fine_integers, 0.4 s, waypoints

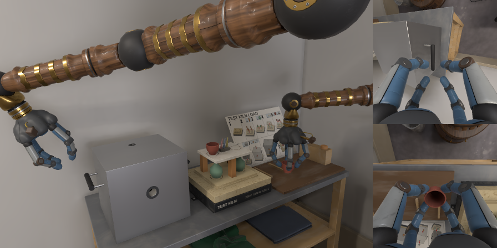R 543 -279 109, 1 0 -100, 72 69 1, 48, tips 0 -33 178, 34 0 178, 1 34 178, -34 0 178. L 718 603 299, 0 -46 -89, -71 63 -32, 47, tips 0 34 179, 34 0 178, 0 -34 178, -34 0 178. Base. Camera -170 613 600, 85 -46 -26, -49 -87 -5
54328,-27873,10910,12298,28868,92,4801,0,-3338,17809,3416,2,17773,78,3423,17793,-3359,37,17771,71800,60261,29946,11139,-26672,6430,4745,0,3354,17879,3353,1,17841,-1,-3352,17841,-3353,1,17842,0,0,0

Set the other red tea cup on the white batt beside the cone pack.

56446,-25031,18978,12284,28934,2,3338,0,-2029,17239,1679,12,17017,-52,1548,16965,-1523,-9,16953,71798,60317,29932,11143,-26679,6417,4795,0,3351,17883,3368,1,17840,-1,-3367,17839,-3367,1,17840,-33,-13,8
